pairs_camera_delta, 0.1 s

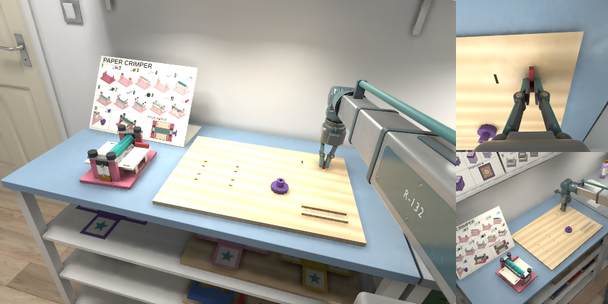R 329 35 928, -5 85 52, 97 16 -17, 7. Base. Camera 529, 5 -85 -52

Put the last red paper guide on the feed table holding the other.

position x=-1 y=-7 z=-4 grip=-7 | base forward=+0 left=+0 turn_left=+0.0
